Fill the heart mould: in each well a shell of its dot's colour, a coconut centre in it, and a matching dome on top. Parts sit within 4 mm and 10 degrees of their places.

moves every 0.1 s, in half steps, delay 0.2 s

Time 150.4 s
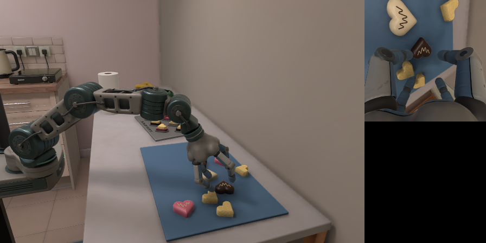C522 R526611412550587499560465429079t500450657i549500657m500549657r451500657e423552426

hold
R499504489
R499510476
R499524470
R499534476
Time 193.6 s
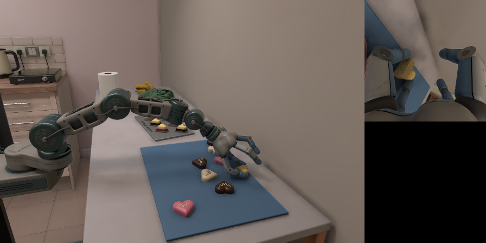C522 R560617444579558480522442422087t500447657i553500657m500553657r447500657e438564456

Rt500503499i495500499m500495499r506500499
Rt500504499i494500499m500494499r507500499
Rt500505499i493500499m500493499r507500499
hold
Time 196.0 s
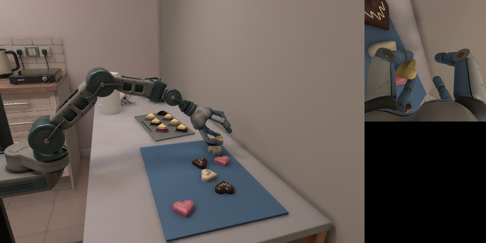C522 R539603484582557494535441427069t500452657i541500656m500540656r453500657e421546467

R438502620499486502500
R439500619499484502500
R439498616500484500500
R437500617500486500500e475504545
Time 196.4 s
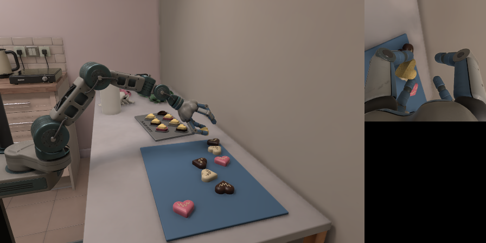C522 R526603510582557503543442431069t500452657i541500656m500540656r453500657e414542476

R436502619502486501500
R437502617500486500500
R437500617500484500500
R438500620500484500500
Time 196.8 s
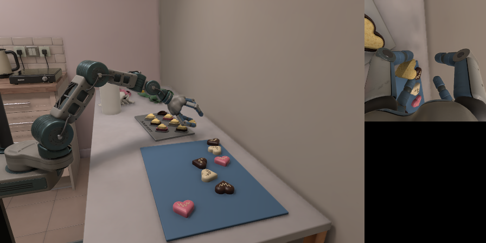C522 R513603534581558512551442436069t500452657i541500656m500540656r453500657e409542485

R437500617500484500500
R437500617500484500500
R437500617500486500500
R437500617500486500500
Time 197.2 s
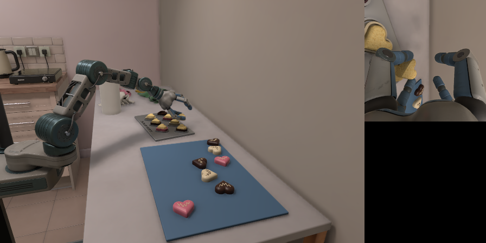C522 R500603559579557521557442442069t500452657i541500656m500540656r453500657e404543496

R437500617500484500500
R440504611500484500500
R446508601500486500500e484528560
R458516580500490500500
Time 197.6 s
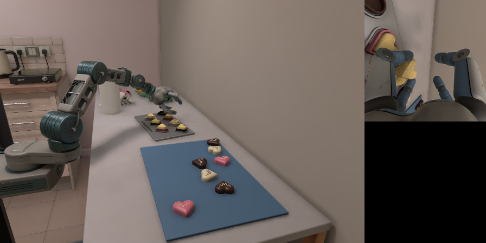C522 R486603584576558529563442449069t500452657i541500656m500540656r453500657e400546510

R472526552501494498500
R485524527501496498500
hold
hold
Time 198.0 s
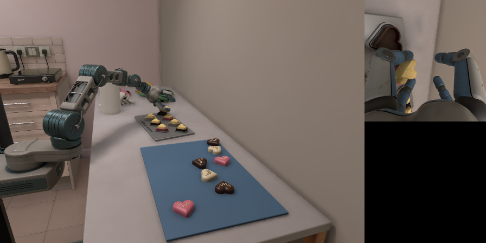C522 R477606602574558535567442454069t500452657i541500656m500540656r453500657e397551520

R501500498
hold
hold
hold
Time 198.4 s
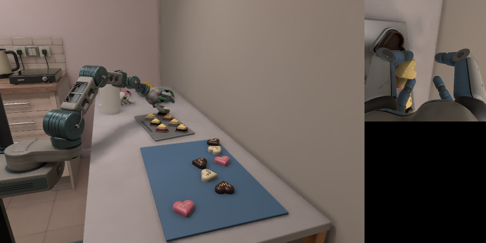C522 R476608603574557535567442454069t500452657i541500656m500540656r453500657e397552521

hold
R501498498
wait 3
R494502510502500501500
R486502522
R482504534
R479506537500498500500
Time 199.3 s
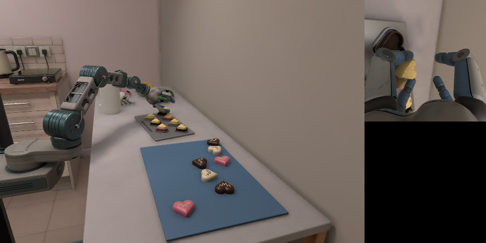C522 R476608603574557536567442454069t500452657i541500656m500540656r453500657e397552521

R480510536
R484510531
R489514519
R495516509
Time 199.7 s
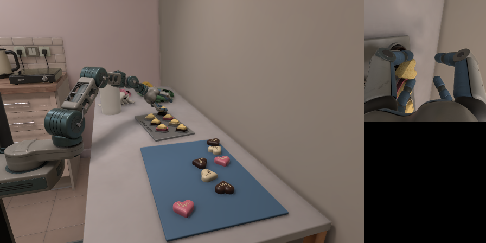C522 R472609611573558537568442455069t500452657i541500656m500540656r453500657e395554527

R499516502
R500514500
R500508500
hold
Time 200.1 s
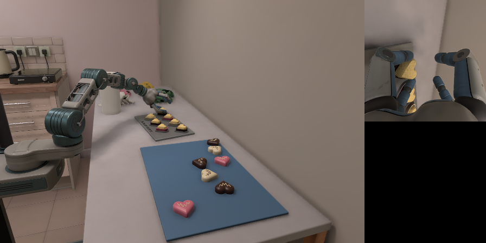C522 R471613613573558536568442454069t500452657i541500656m500540656r453500657e394557530

hold
Rt500503500r505500500
R502498501t500501500r502500500
Rt500499500i501500500m500501500r499500500
R502496501t500497500i504500500m500504500r497500500
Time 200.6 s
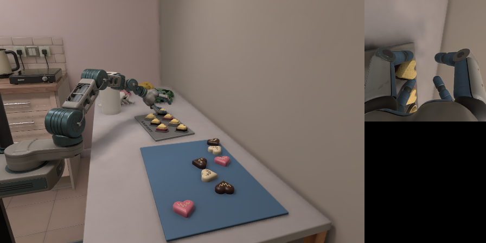C522 R471614614573558537568442455069t500452658i541500656m500540656r453500657e394557530

R501496498t500495500i506500500m500506500r495500500
R501496498t500493500i511500501m500511501r493500500
Rt500496500m500510501r496500500
R500498500t500499500
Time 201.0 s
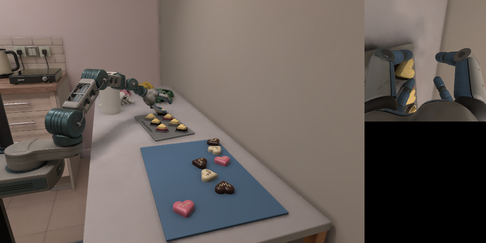C522 R471613614573558537568442455075t500449658i544500656m500544657r450500657e395557530

Ri503500500m500504500
Ri502500500
hold
R501488498
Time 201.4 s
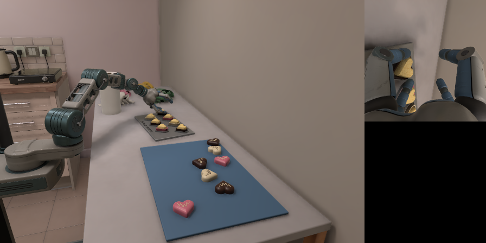C522 R471613614573558537568442455089t500445658i553500657m500553657r446500657e395557530

R502468494499500502500
R509454474497502503500
R521456442496508505500
R534468411496512507500t500492500i509500500m500509500r491500500
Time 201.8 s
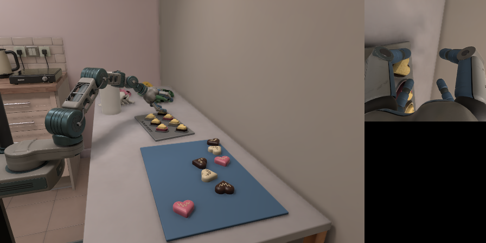C522 R472609613573558536568443455089t500446658i554500657m500554657r446500657e394555529

R541482390497514510500
R543494382495514512500t500493500
R545500378495516512500e521474429
R545500378495516512500e521482429
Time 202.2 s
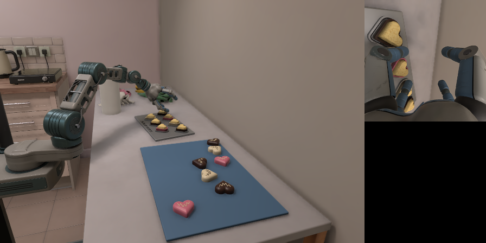C522 R479603593572563528567445451103t500439658i561500657m500561657r439500657e397548519

R545500378495516512500
R544502377497516513500
R542502379497516513500
R544502377497516513500
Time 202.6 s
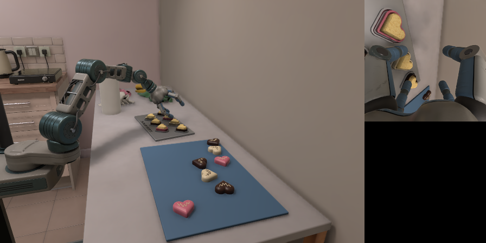C522 R488603568570569519566449445106t500437658i562500657m500562657r437500657e401543504

R545500378498516512500
R545502378498516512500
R544502377498514512500
R544502377498514512500
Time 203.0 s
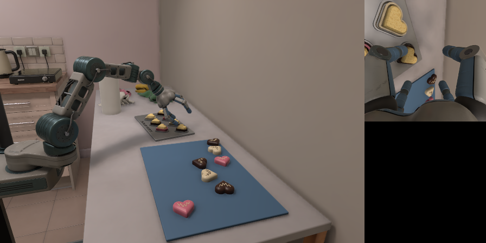C522 R497604542565575510563454438106t500437658i562500657m500562657r437500657e404539490

R544500377500516513500
R544502377500516513500
R542502379500514513500
R544502377498514512500e527512452
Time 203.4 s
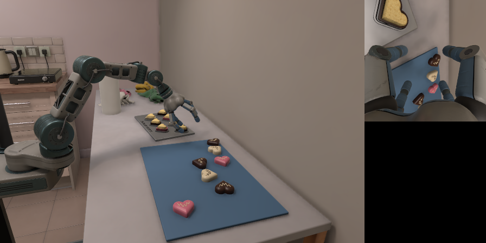C522 R504604519560580503560458433106t500437658i562500657m500563657r437500657e408537478

R542502379500516513500e530516455
R542504376501516511500e535518456
R542504379501516511500
R539510383501514511500
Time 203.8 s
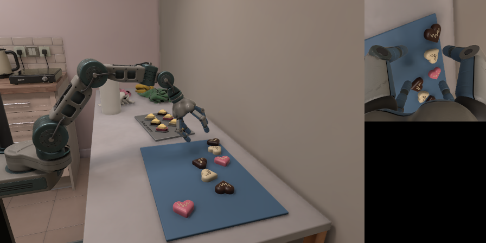C522 R514605490551586496556464425106t500437658i562500657m500563657r437500657e414539469

R535518396501512508500
R528528421500510506500
R516534450500506503500
R508528478500504503500
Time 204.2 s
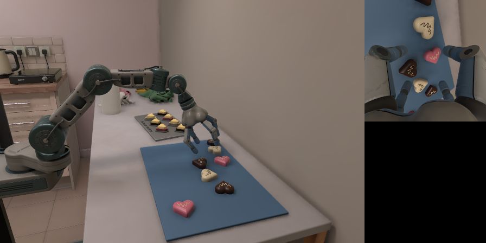C522 R522608467544589492551468420106t500437658i562500657m500563657r437500657e422544461

R502514491500502500500
hold
hold
hold
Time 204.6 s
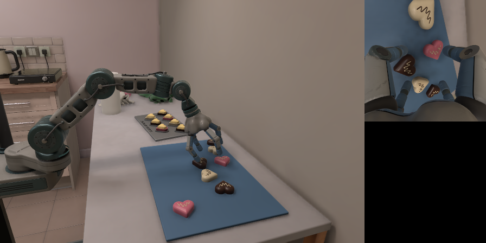C522 R523613462543590492549469419106t500437658i562500657m500563657r437500657e425546458

R506504492
R511510483
R511522481
R509530486
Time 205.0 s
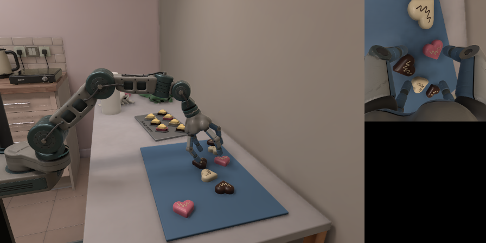C522 R524613461543590491549469419106t500437658i562500657m500563657r437500657e425546458

R504530493
R501524498
R500514500
hold
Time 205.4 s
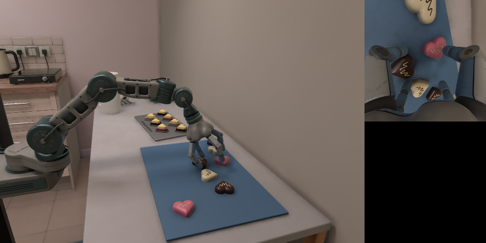C522 R526619459543590492549469419106t500437658i562500657m500563657r437500657e427549456

hold
Ri499500500m500499500r501500500
Rt500504500i493500500m500493500r507500500
hold
R500502500t500505500i493500500m500493500r507500500
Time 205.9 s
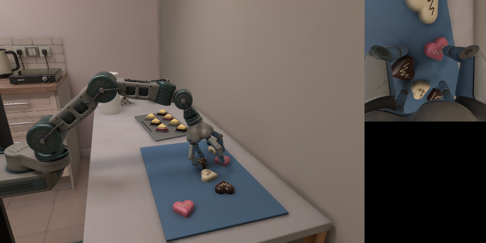C522 R525620459543590492549469419106t500437658i562500657m500562657r438500657e427549456

Rt500505500i493500500m500493500r507500500
Rt500506500i494500500m500494500r506500500
Rt500506499i494500499m500494499r507500499
R500500500t500506499i495500499m500495499r507500499
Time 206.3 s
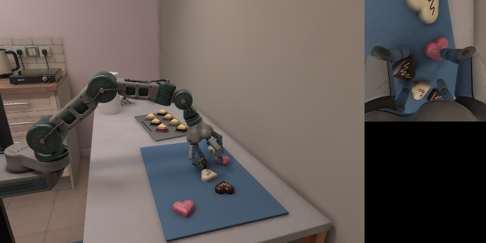C522 R525620459543590492549469419092t500442658i553500657m500553657r445500658e427549456

R500502500t500504500i498500500m500498500r505500500
Rt500503500i501500501m500501501r504500500
Rt500502500i503500501m500503501r503500500
hold
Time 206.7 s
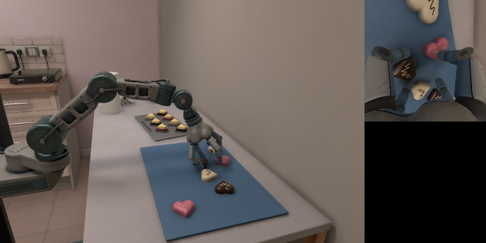C522 R525621459543590492549469419086t500444657i549500657m500549657r445500657e427549456

Rt500502500i502500500m500502500r502500500
Ri502500500m500502500
Rt500501500
hold
Rt500504499i497500499m500497499r506501499
Rt500505499i495500499m500495499r507501499
R499488502
R499466504t500505500r507501499
R496446523500494500500r507501499
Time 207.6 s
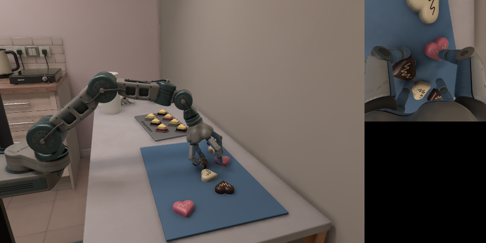C522 R525621459543590492549469419088t500444657i551500657m500551657r445500657e427549456

R489440559500486500500r507501499
R482450595500478500500r507501499
R476468618500474500500e486490538
R475486628500470500500
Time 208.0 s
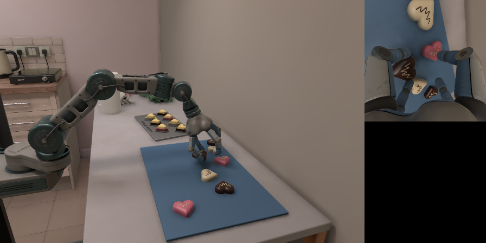C522 R524612464543590494553469421085t500444657i548500657m500548657r445500657e425546459

R474496630500470500500r506501499
R473500634500470500500
R470502634502470501500i501500500m500501500r506501499
R471500630502470501500t500503499r506501499
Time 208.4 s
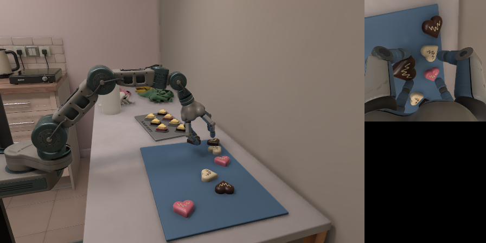C522 R519607490544590502568469434084t500444657i548500657m500548657r445500657e422545467

R471500630500468500500t500503500r506501500
R472502626500470500500t500504500r507501500
R474504617500472500500i499500500m500499500r507502500e507524551
R481510591502478501500r507502499e509524539
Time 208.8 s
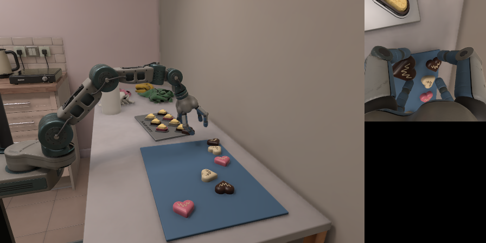C522 R513607518542590512581469450085t500444657i548500657m500548657r445500657e422545478

R487518562502486501500r507502499
R493518533501492498500r507502499
R497510513r507502499
Rr507502499
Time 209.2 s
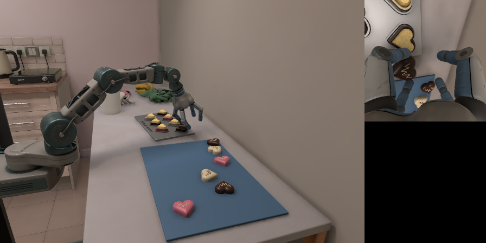C522 R509609537539590518588469463085t500444658i548500657m500548657r445500657e423549487

R501500498r506502499
R500500500i501500500m500501500r506502499
Rr506502499
Rr506502499
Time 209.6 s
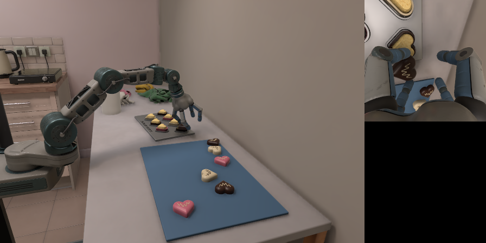C522 R509611540539590519588469465084t500444658i548500657m500548657r445500657e423550488

R499500504r507502499
R497502516i499500500m500499500r507502499
R495502525r507502499
R494502526499502502500r507502499
R492502525r507502499
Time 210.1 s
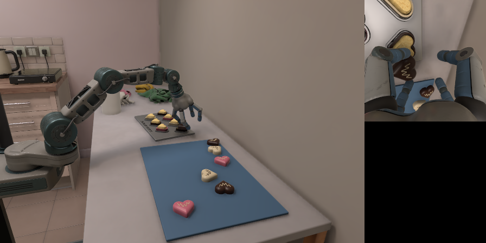C522 R508611541539590520588469465085t500444658i548500657m500548657r445500657e423550489

R493502523500502500500r507502499
R493502523t500503500r506502500
R496502520i501500500m500501500r506502500
R496502520r506502499
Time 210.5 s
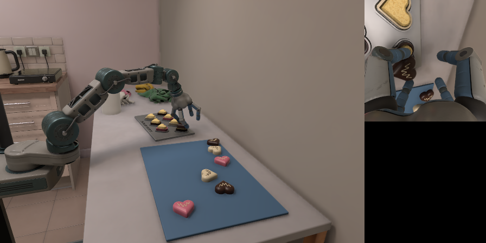C522 R507612547539590519588469464084t500444658i547500657m500548657r445500657e422551493

R496502517r507502499
R497506513t500504499i499500500m500499500r507502499
R499510507i499500500r507502499
R500514503r507502499
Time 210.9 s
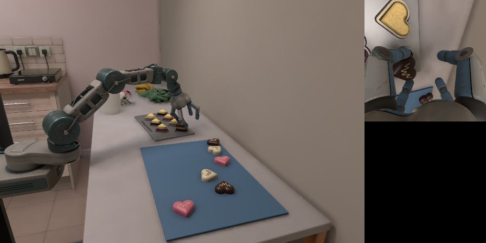C522 R506612551539590519588469464085t500444658i548500657m500548657r446500657e422552496

R500514500r507502500
R498512499r507502500
Rt500504500m500501500r506502500
Ri501500500r506502499
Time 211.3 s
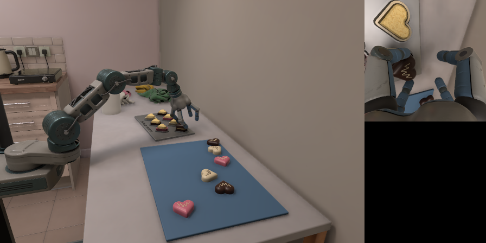C522 R506615552539590519588469464084t500444657i547500657m500547657r446500657e423553497

Rr506502499
Rr506502499
Rt500503500r505502500
R503500500t500501500r502501500
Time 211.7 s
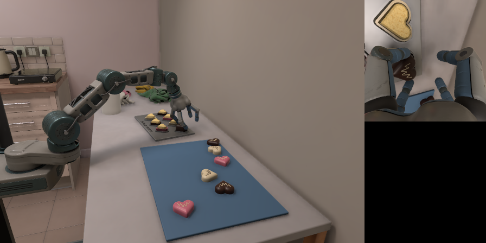C522 R506615552539590519588469464085t500444657i548500657m500548657r446500657e422553497

R504500501t500499500i501500500m500501500r499500500
Rt500497500i503500500m500503500r497500500
Rt500495500i505500500m500506500r495500500
Rt500491500i513500501m500513501r491500500
Rt500494500i512500501m500512501r493500500
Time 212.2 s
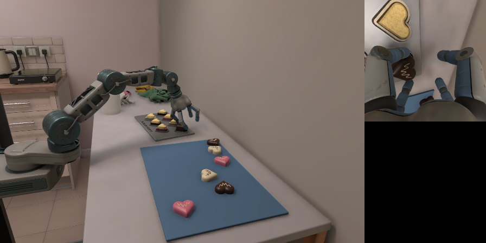C522 R506615552539590519588469464088t500442657i549500657m500549657r444500657e423553497

Rt500499500r497500500
Rt500502500m500504500
Ri502500500
R501488498500502500500
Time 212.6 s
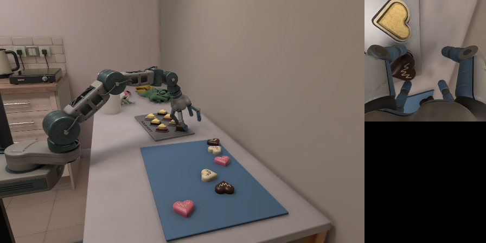C522 R506616552539590519588469464107t500435657i561500658m500561658r437500657e423553497

R501466496
R507450477501506498500
R515448442501516498500
R525458406501526496500t500505500i495500500m500495500r505500500
